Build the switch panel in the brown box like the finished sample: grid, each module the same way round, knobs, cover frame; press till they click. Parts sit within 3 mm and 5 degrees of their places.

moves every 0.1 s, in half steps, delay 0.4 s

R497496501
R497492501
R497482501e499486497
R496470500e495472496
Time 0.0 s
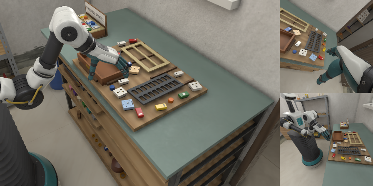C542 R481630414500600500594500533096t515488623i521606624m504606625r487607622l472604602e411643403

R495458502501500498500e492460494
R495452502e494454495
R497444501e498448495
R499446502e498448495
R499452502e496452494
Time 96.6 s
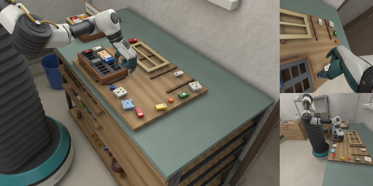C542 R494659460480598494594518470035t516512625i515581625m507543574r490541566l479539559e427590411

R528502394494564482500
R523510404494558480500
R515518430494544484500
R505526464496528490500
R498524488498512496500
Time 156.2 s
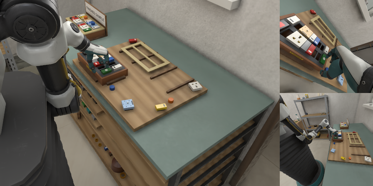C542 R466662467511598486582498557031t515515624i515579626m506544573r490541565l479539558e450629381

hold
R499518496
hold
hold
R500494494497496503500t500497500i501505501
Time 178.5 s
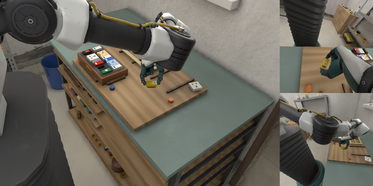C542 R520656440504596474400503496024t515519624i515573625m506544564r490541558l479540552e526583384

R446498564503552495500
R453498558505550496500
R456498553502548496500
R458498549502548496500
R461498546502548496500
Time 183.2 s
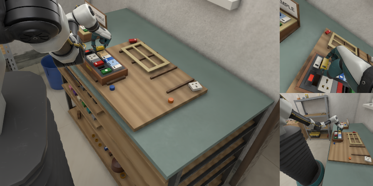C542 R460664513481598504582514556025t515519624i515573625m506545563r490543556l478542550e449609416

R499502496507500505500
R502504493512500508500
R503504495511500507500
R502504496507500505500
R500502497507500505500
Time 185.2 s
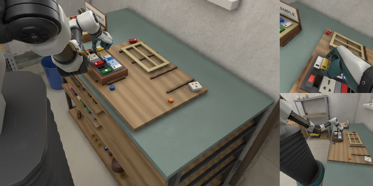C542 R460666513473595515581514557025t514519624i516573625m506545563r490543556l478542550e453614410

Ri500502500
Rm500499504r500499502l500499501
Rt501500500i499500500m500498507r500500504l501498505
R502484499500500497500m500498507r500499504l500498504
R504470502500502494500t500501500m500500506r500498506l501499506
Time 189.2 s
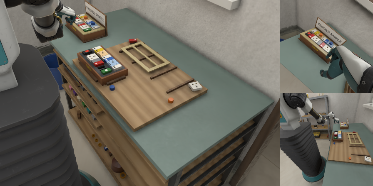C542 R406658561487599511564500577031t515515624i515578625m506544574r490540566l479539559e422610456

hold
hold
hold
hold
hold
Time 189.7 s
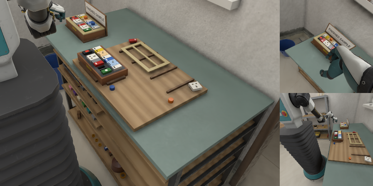C542 R393657566487599510560500580031t515515624i515578625m506544574r490540566l479539559e413610464

hold
hold
hold
hold
R524498495500502500500t500497500i500503500
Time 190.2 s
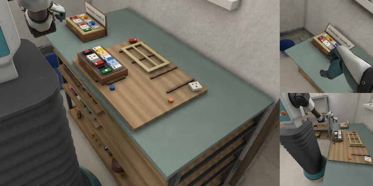C542 R393658567487599510560500580031t515515624i515578625m506544574r490540566l479539559e413610465

R551500493501506502500
R591504491503514503500
R623506487503522503500
R639508483503526503500
R637506484503526503500
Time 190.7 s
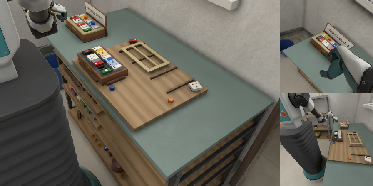C542 R397658566487599510561500579033t515514624i515580625m506544574r490540566l479539559e414610465

R636508486503524503500
R638508485503526503500
R635508484503526503500
R637506484505526502500
R638506485504526500500
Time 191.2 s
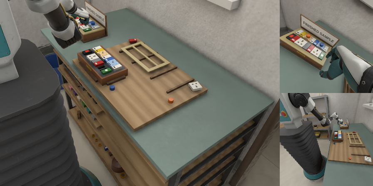C542 R431661563486598516576500565035t515512624i515581625m506544574r490540566l479539559e437617461

R638508485504526500500
R635508484504524500500
R629506485505524502500
R609504488503520501500
R588502490502516499500
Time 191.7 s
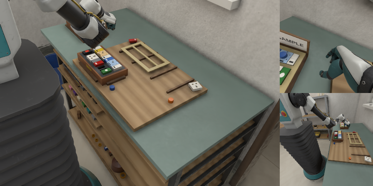C542 R468664560489597523590500545035t515512624i515581625m506544574r490540566l479539559e463613457

R559500492502512499500
R536500493502508499500
R514506497
R501512497
R495510498
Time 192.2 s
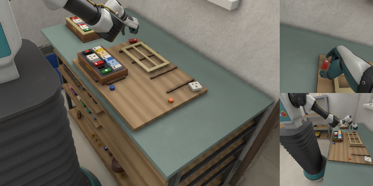C542 R499666557492596528596500527035t515512624i515581625m506544574r490540566l479539559e478605456

R497504499
R499500498
hold
hold
hold
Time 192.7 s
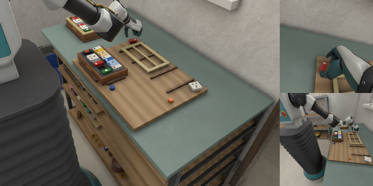C542 R502669557493596529597500525035t515512624i515581625m506544574r490540566l479539559e477605457

hold
hold
R496496500
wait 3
R498508494
R496520491500502500500
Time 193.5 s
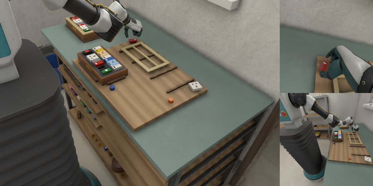C542 R502669557493596529597500525035t515512624i515581625m506544574r490540566l479539559e477606457

R497524493
R499520496
R497514497
R499506498
R499500498
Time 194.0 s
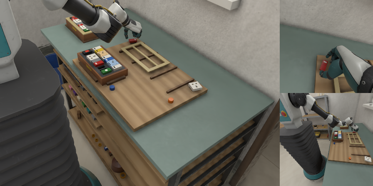C542 R501672557493596529597500525035t515512624i515581625m506544574r490540566l479539559e475607457

hold
hold
hold
Rt500506500i500495500
hold
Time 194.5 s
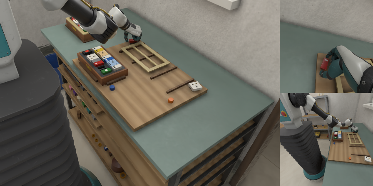C542 R501676556493596529597500524035t515512624i515581625m506544574r490540566l479539559e472608458

Ri500495500
Rt500504500i500495500
Rt500504500i500495500
Rt500502500i501497500
Rt500510498i501490498m500500498r500500498l500500499
Rt501517496i502483496m500500497r500500497l500500497
R499488496t501520495i502480495m500500497
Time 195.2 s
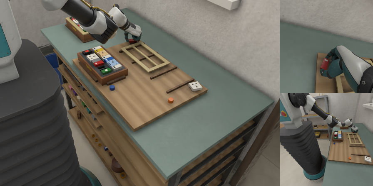C542 R501676556493596529597500524027t515518624i515575626m506544574r490540566l479539559e472608458

R499474496t501521495i502479495m500500497r500500497l501500497
R499452498500494500500m500500497r500500497
R499430498498482501500m500500497l501501498
R497424497489472500500t502520496m500500497r500500497l500500498
R492438497476466499500
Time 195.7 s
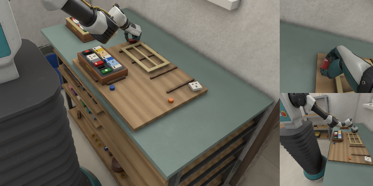C542 R501675556493596529597500524024t515519624i515574625m506544571r490540563l479540557e472608458

R485454495469464497500m500500497r500501497l500500498
R477466492467462498500
R473476485467458498500m500500497r500501498l500501498
R465484477468450500500
R461490470470446501500
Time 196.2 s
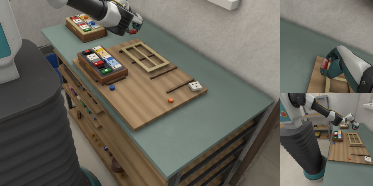C542 R500660556489598516590503544024t515519624i514573625m507544567r490540559l479540554e486598455

R462494468472442500500t501521495m500501499r500501499l500501499
R459496466473442502500
R457496467475440503500
R459498466478440504500r499501499
R461498466479440506500
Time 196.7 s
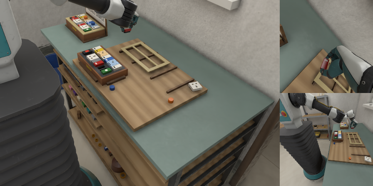C542 R492656549491598482562520576024t516519624i514573625m507544563r490541557l478541551e490592458

R461496466481438505500
R461496466483436506500
R460496464484436508500
R460496464486438508500t500520495
R460498464487436509500
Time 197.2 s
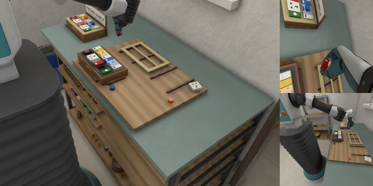C542 R482656540505591460512539591025t516519624i514573625m507545563r490543556l478542551e493588458

R462498463487436511500
R462496461490434512500
R463496461492434514500
R463496461492434514500
R463494461493434516500
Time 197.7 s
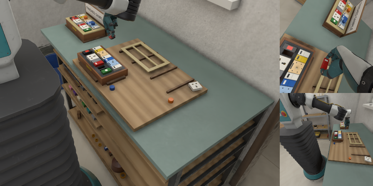C542 R472656530525587457457550575025t515519624i514573625m507545563r490543556l478542551e494586458

R461496459494434517500
R463496459495434519500
R463496459495436521500
R463496459497438525500
R465496458497440527500
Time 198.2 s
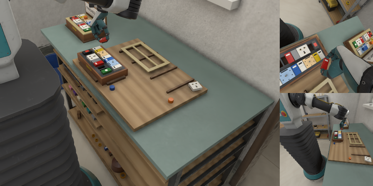C542 R463656520537588471416545531025t515519624i514573625m507545563r490543556l478542551e495584457

R467498459498442529500
R470500462499448526500
R472504466499452520500
R477506474500462511500
R483508485500478504500
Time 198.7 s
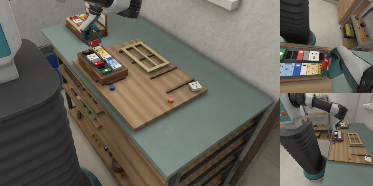C542 R453656510529595489406525475025t515519624i514573625m507545563r490543556l478542551e496583457

R493512492498490501500
R497514497
R499512498
R499508498
R499504498
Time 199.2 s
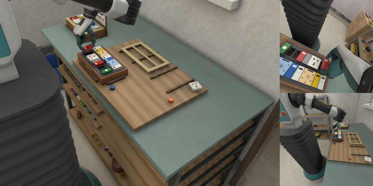C542 R447659504519598496418514445025t515519624i514573625m507545563r490543556l478542551e494588455

hold
R497498499
R498498501
hold
R499498498502500499500
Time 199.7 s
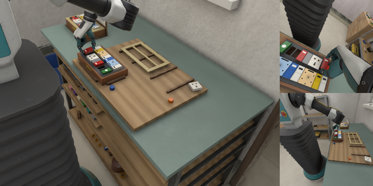C542 R447662504519598496418513444025t515519624i514573625m507545563r490543556l478542551e492593454

hold
hold
R497496499
R500498500
R501500502
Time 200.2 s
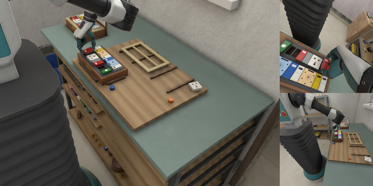C542 R447662504519598496418514444025t515519624i514573625m507545563r490543556l478542551e492593454

R500504500
R499506498
R499504498
R501502497
R500500496499500498500
hold
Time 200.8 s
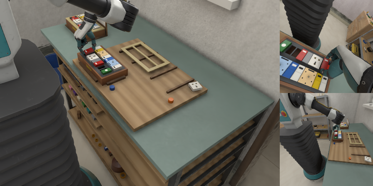C542 R447663504519598497418514445025t515519624i514573625m507545563r490543556l478542551e491594454

R497500499494502496500
R498504501489500494500
R496506501488500492500
R494504500491500493500
R496504500493500494500
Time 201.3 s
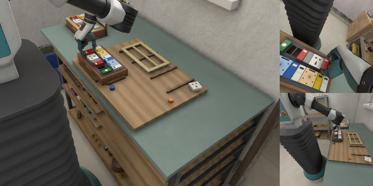C542 R448664504520598496418514445025t514519624i514573625m507545563r490543556l478542551e491595453

R496502500493500494500
R496500500
R497498499497500497500
hold
hold
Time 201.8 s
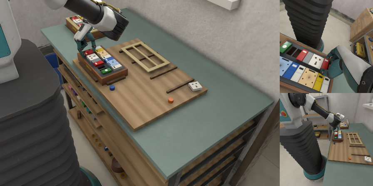C542 R447666504526596487419514444025t514519624i514573625m507545563r490543556l478542551e482603454

Rt501516497i503485497
Rt500505499i501495499
Rt500499500i500501500
Rt500497500i499503500
Rt500496500i499504500
Ri500503500
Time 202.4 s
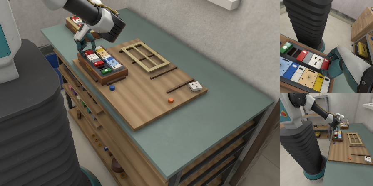C542 R447666504527595485419514443025t514519624i514573625m507545563r490543556l478542551e479605455

Rt500499500m500500501r500500501l500500501
Rm500499505r500498503
R497494499t501500500m500498507r500498506l501498505
R495482498501500504500i501500500m500498507r500499504l501499503
R492472495501500508500m500500506r500500503l501498505
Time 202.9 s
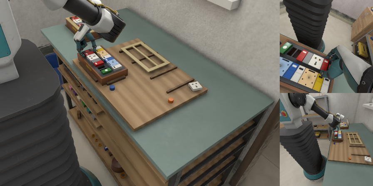C542 R447666504527595485419514443032t514514624i514578625m507545563r490543556l478542551e479605455

R487478488501500513500m500501504r500500502l500499504
R480488486502502516500m500501503l500499504
R477496485502502521500r500500502
R479498484501502519500r500500502
R486506491501500513500r500500502l501500501
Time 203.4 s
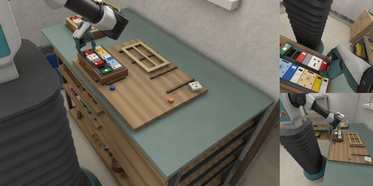C542 R446663503523596485418511443031t515514624i515578625m507543572r490541562l478540556e482602455

R494516496r500500502
R497520499
R497518499
R500518496t499501501
hold
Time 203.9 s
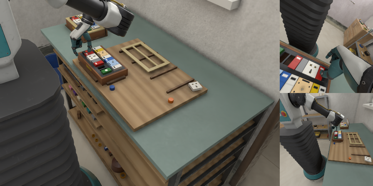C542 R441664500509599486417500444031t515514624i515578625m507544574r490541565l478539559e487598454

hold
R501516497
R501508497t498501501
R501472497
R499436498t498501501
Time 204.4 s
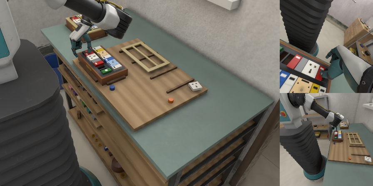C542 R440665500511599488417502444032t516514624i515578625m507544574r490541566l479539560e486600453

R497442499t500501500
Rt501500499
R497494497
hold
Rt500499500
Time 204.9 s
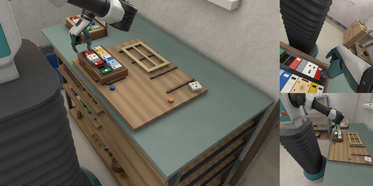C542 R441657501510599487417501444030t514515625i515578625m507544574r490541566l479539560e490594455

hold
R499498498
R499498498
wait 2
B502500497
B506501489
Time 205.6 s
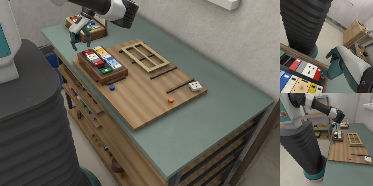C542 R441656500509599486417500444031t515515624i515578625m507544574r490541566l479539560e491592456

B512502477
R496498501 B518503465
B524503454
B529503444
B534504435
B537504430
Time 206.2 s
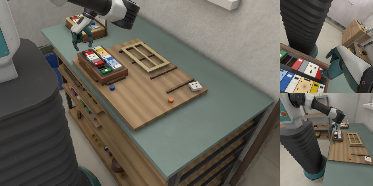C542 R443656500509599486415500447031t515515624i515578625m507544574r490541566l479539560e492592454

B538504427
B539504424
B540504424
B539503427
B536503432
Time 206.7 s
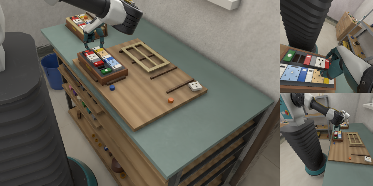C542 R457656501506599484406500467031t515515624i515578625m507544574r490541566l479539560e495592445

B532504437
B528504445
B524503455
B518502466
B512501477
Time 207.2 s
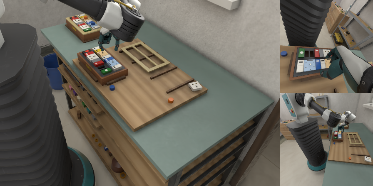C542 R475656498501599483400500494031t515515624i515578625m507544574r490541566l479539560e496592433

B505501489
hold
hold
hold
hold
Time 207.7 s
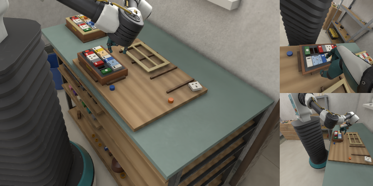C542 R484656494498599483400500510031t515515624i515578625m507544574r490541566l479539560e495592427

hold
R511500497500506500500t500499500i500502500
R525500491496514498500
R537502486488532493500
R540502486480550487500
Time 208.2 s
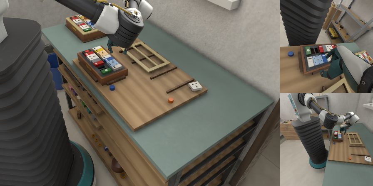C542 R485656493498599483401500510031t515515624i515578625m507544574r490541566l479539560e495592426

R538502489471552482500
R533502493465546481500
R530504496463546480500
R532504495466550479500
R534504492469554478500
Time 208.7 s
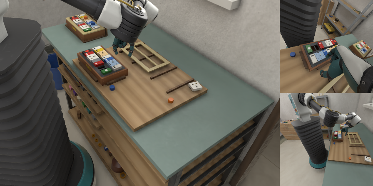C542 R492657490498597475406507533033t515514624i515580625m507544574r490541566l479539560e498585424

R536504488471558477500
R538504489475560479500
R538504489476560478500
R535504490478560478500
R534502492478560478500
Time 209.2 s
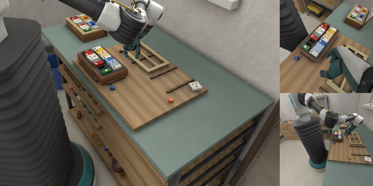C542 R502658487496584446434538564033t515514624i515580625m507544574r490541566l479539560e496589426

R535502490480560478500
R535504490480560478500
R537502491482560479500
R537502491485560478500
R538502489486560476500
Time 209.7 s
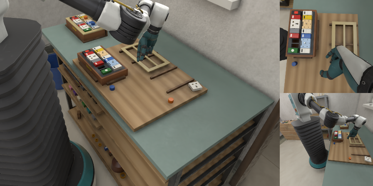C542 R512660484477573436485563576033t515514624i515580625m507544574r490541566l479539560e496588426

R538502489486562476500
R539500487488560475500
R540500486489560474500
R542498486489560474500
R542498486491558475500
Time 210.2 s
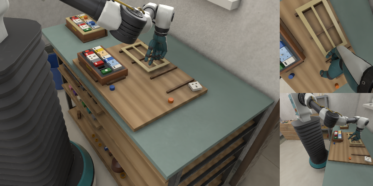C542 R522661481456570443539571558033t515514624i515580625m507544574r490541566l479539560e497588425

R544500483494558474500
R543500480495558472500
R546498479496560470500
R546498479497558469500
R546500475497558469500
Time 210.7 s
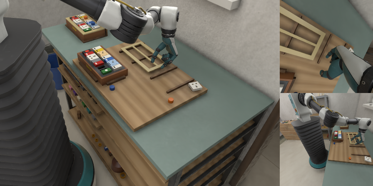C542 R533662479447577464577561517033t515514624i515580625m507544574r490541566l479539560e497587425

R544500474500558468500
R548500472501558464500
R547500469501556464500
R545500468502554463500
R543500467503554461500
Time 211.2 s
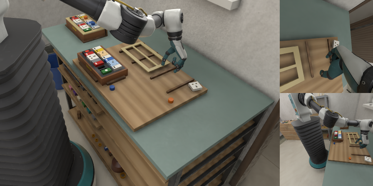C542 R547664474457590489587538469033t515514624i515580625m507544574r490541566l479539560e497587424

R536500467508542461500
R528500470511532460500
R530498466509534459500
R533500466510540462500
R530502475507538474500
